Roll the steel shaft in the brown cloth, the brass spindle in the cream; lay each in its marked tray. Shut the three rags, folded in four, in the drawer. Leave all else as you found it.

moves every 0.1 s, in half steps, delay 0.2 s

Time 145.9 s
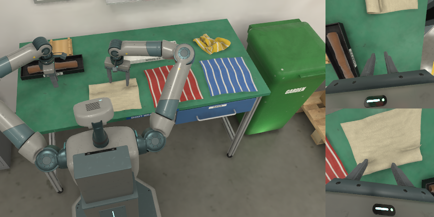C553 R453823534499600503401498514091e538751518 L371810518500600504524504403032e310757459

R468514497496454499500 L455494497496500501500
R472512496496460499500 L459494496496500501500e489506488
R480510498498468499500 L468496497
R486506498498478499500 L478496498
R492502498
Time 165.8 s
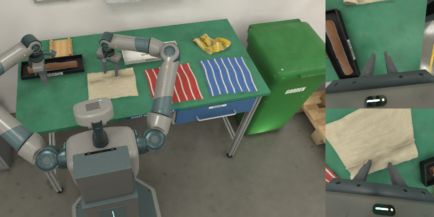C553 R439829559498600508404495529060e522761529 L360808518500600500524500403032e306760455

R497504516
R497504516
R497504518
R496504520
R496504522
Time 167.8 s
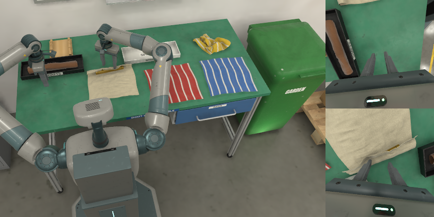C553 R435829574499600507404497529060e512765532 L359809518500600500524500403032e306760455

hold
R504506501
hold
hold
hold
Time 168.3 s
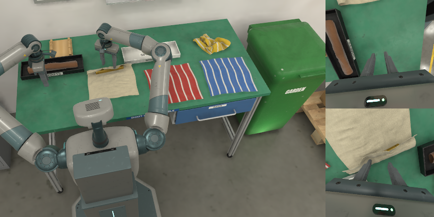C553 R435829575499600507404497529060e512765532 L359808518500600500524500403032e306760455

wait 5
R502506499
R504506495
R505508491
R506508487502500501500
R506508485
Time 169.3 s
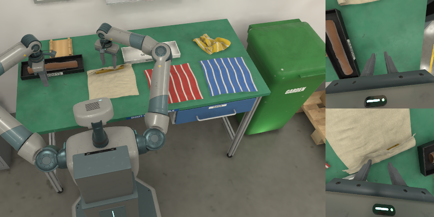C553 R435829575499600507404497529060e512765532 L359808518500600500524500403032e306760455

R506508485
R507508483501500502500
R505508483
R505508483501500502500
R506508481501500502500
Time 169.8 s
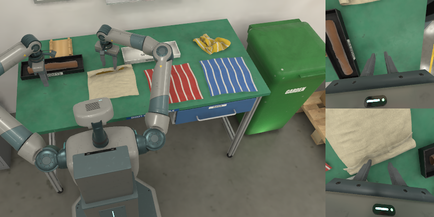C553 R435829572499600508404497529060e514764532 L359808518500600500524500403032e306760455

R506508481501500502500
R506508479
R506508479501500502500
R505508476
R505508476501500502500
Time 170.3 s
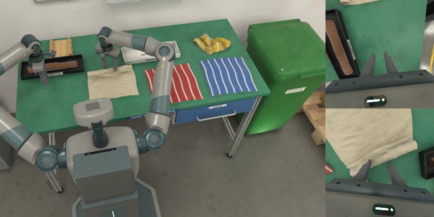C553 R437829569499600509404496529060e516763531 L359808518500600500524500403032e306760455

R505508476
R506508479501500502500
R506506479
R506506479501500502500
R507506477501500502500
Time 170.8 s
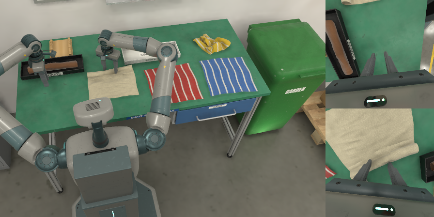C553 R437830565499599511404496529060e519763530 L359809518500600500524500403032e306760455

R507506477
R507506477502500501500
R506506479
R506506479502500501500
R506506481
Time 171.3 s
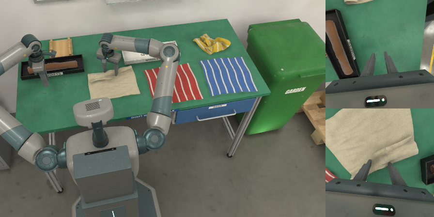C553 R438831561497599512405494529060e522762529 L359808518500600500524500403032e306760455

R506506481
R505508483502498501500
R505510483
R505510485
R505510485
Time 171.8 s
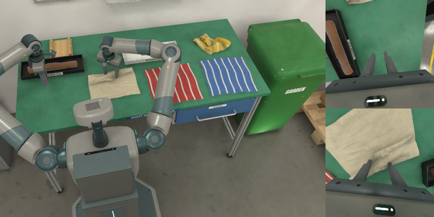C553 R439833558497599513405493529060e524762529 L359808518500600500524500403032e306760455

R505510485
hold
hold
hold
R503506497
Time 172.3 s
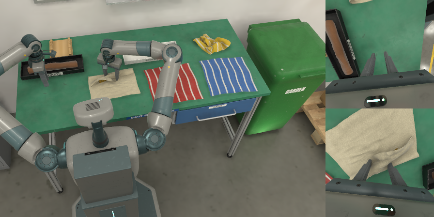C553 R440834555497599514404493528060e525762529 L359808518500600500524500403032e306760455

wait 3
R503502497
R503498497
R503488497
R501478498
R501468498
R501464498
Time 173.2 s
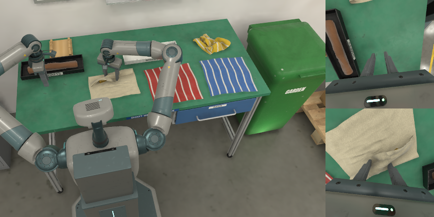C553 R440834555497599513404494528060e525762529 L359809518500600500524500403032e306760455

R501462498502502501500
R502462499499504502500
R505464497498512501500
R507468496496520501500
R509472496494532500500
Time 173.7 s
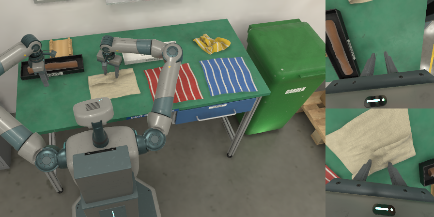C553 R440827555497599513405493530060e525759527 L359808518500600500524500403032e306760455

R512474495491540502500e493482490
R512476495491544502500
R512476493491546502500
R512476495491544502500
R512478495491542502500
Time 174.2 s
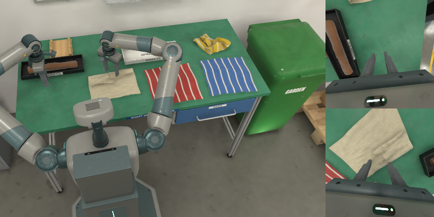C553 R441822554499600510412494548060e525757525 L359809518500600500524500403032e306760455

R509482496493534502500
R507488496496526501500
R505492497498516501500
hold
hold
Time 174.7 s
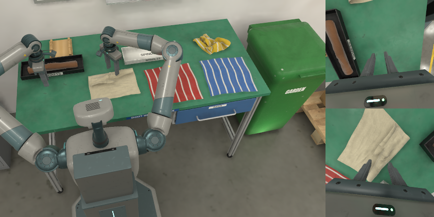C553 R443819554499600504429497570060e525754524 L359808518500600500524500403032e306760455

hold
hold
R502500494500494500503
R503500490498488499507
R503504484498478499500
R504506480498468499506
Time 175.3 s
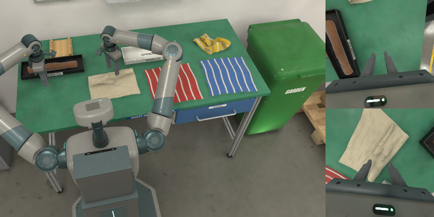C553 R443818554499600504430497572063e525754524 L359809518500600500524500403032e306760455

R505508476498460499500
R505508474499454498506e507510506
R504506472499452498500
R504506472499452498507
R505508470498452499500
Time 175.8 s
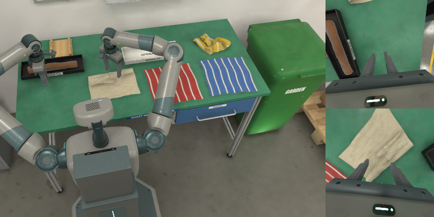C553 R444820550499600503415498553079e526756525 L360808518500600500524500403032e306760455

R506510473498452499506
R505510470498452499500
R504508472498452499506
R504508472499452498500e502514507
R504510472498450499506e503512505
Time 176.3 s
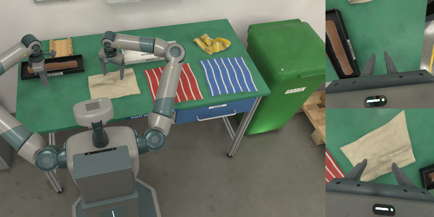C553 R445822545499600502403499526092e528759526 L360809518500600500524500403032e306760455

R506514473499450498500e504516507
R506518473498452499504e505520510
R507524475500454500500e505524512
R507530477500458500500e507526512
R506534481500466500500e505526512
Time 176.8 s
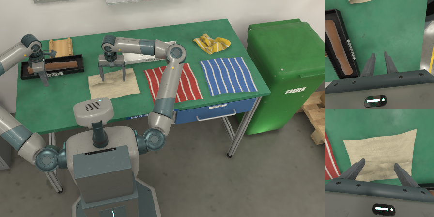C553 R445824540500600501400500493108e529761527 L359808518500600500524500403032e306760455

R504536487500476500500
R502534492
R501532496500494500503
R501526496
R501520498
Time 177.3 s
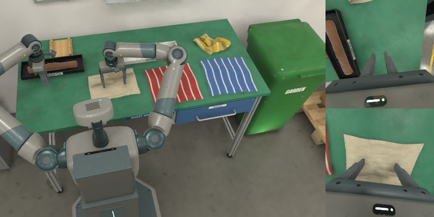C553 R446831537500600501404500471108e531766529 L359809518500600500524500403032e306760455

hold
hold
hold
hold
hold
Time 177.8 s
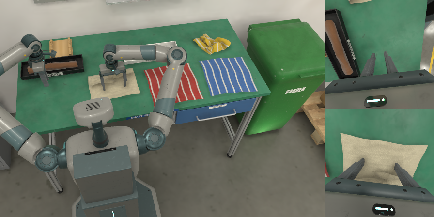C553 R446835537500600501404500470111e531768530 L359809518500600500524500403032e306760455

hold
R502498501
R501498502
R500498506
R497498510
R496498513
R495498515
R494498519
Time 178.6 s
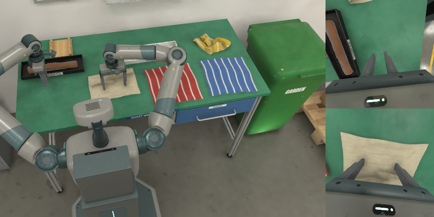C553 R446835538500600500404500471111e530768530 L360809518500600500524500403032e306760455

R494498519
R494500519
R494498519
R496498520
R496498520
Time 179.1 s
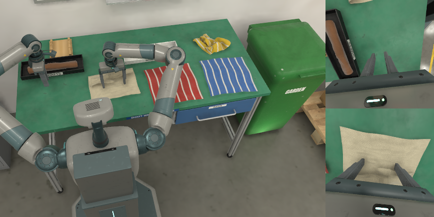C553 R444835541500600500404500470111e529769531 L359809518500600500524500403032e306760455

R496498520
R494498519e487500502
R494500519
R494498521
R494498521
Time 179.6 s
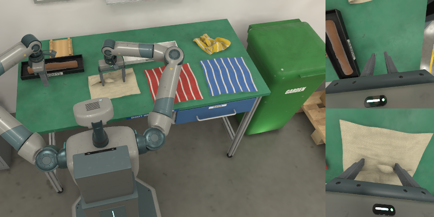C553 R443835546500600500404500470111e527769532 L360809518500600500524500403032e306760455

R496498522
R496500520
R497500516
R497498512
R498498508500502500497
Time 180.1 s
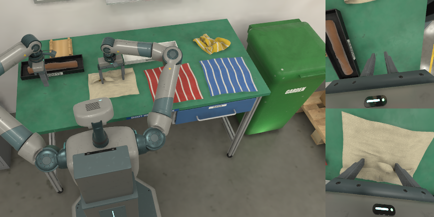C553 R442835550500600500405500470111e525770532 L359809518500600500524500403032e306760455

R499498504500500500496
hold
R500498500500500500503
hold
R501498498
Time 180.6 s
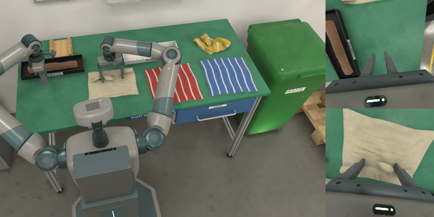C553 R441835552500600500404500470107e524770533 L359809518500600500524500403032e306760455

hold
hold
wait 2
R502494499
R502490499500502500497
R503480497
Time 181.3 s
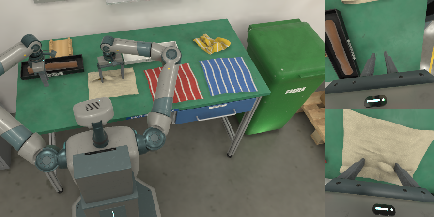C553 R441835552500600500404500471110e524770533 L359809518500600500524500403032e306760455

R502472494
R502464494502504501500
R501462496
R501462502500504500500
R499468512500504500497
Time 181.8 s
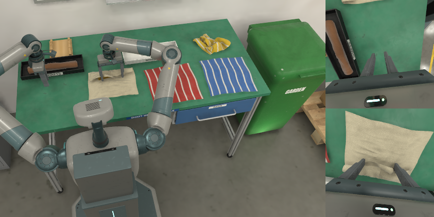C553 R441830551500600500404500472107e524769532 L359809518500600500524500403032e306760455

R494476527500504500500e479490500
R491486539500504500500
R489494545
R490504541500502500500
R495510532
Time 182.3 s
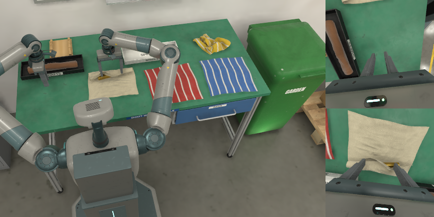C553 R440825556500600500403500475104e521766531 L359808518500600500524500403032e306760455

R496514520
R499514510
R499510502
hold
hold
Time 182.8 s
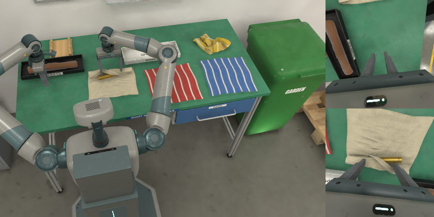C553 R439828561500600500403500475104e519768533 L359809518500600500524500403032e306760455

R502500499
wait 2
R501498496
R502496492
R505492485
R507490477
R510490465
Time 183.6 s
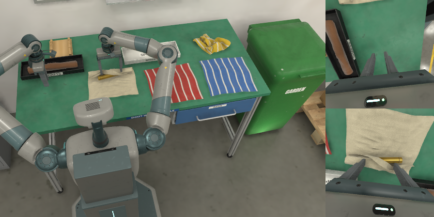C553 R439828560500600500403500475104e519768533 L359809518500600500524500403032e306760455

R512492458
R515496450
R515498448e521490492
R512506453
R509514461
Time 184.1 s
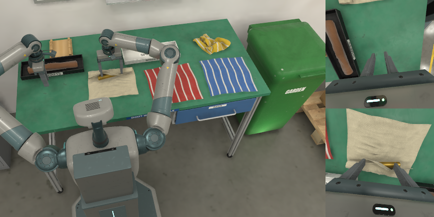C553 R441827555500600500403500475104e522767532 L359809518500600500524500403032e306760455

R507526475
R506532487
R503532497
R499526502
R498516506
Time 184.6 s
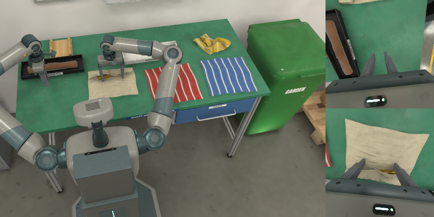C553 R442830548500600500403500475104e526767531 L359809518500600500524500403032e306760455

R497506510
R499502512
R498500514
R498498514
R496498513
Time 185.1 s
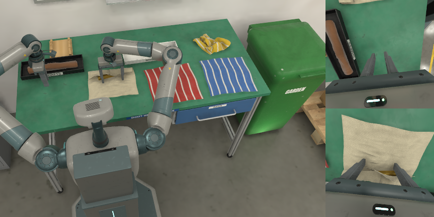C553 R442834549500600500403500475104e525769532 L359809518500600500524500403032e306760455

R497498512
R498498514
R498498514
R498498514
R498500514
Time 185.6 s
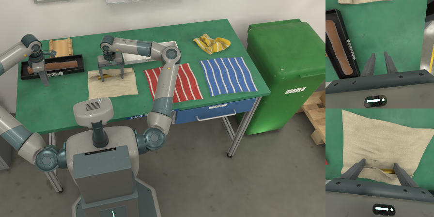C553 R441834552500600500403500475104e524770533 L359808518500600500524500403032e306760455

R498498514
R499498512
R499498512
hold
R498500506
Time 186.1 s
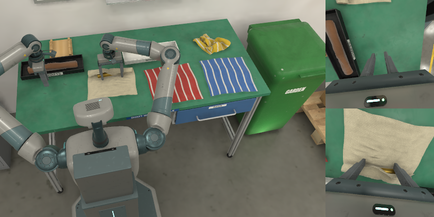C553 R441834555500600500403500475104e523771533 L359809518500600500524500403032e306760455

R499498502
hold
hold
hold
R503498497
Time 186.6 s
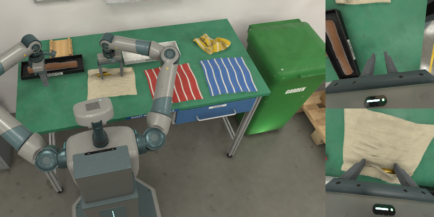C553 R440834556500600500403500475104e522771533 L359809518500600500524500403032e306760455

R502498494
R503498488
R505496483e506492495
R506494479
R509490476 L502498499
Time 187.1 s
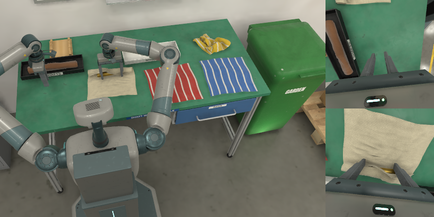C553 R440834556500600500403500475104e522771533 L359809518500600500524500403032e306760455

R511482476 L504498499
R513472479 L508498502
R518458482 L513498506
R525448486500502500497 L520500510500500500503
R537446494500504500500 L534502520
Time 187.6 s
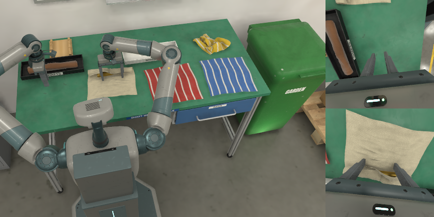C553 R442832552500600500403500475104e524768532 L360809518500600500524500403032e306760455

R552450501500506500495 L547506531
R571458508500506500500 L566510544
R586466513500508500494e565496477 L579514557500500500503e561488570
R597474518500510500500e574500476 L592516564e573488578
R603478520500512500495e577504473 L597518568e580490582
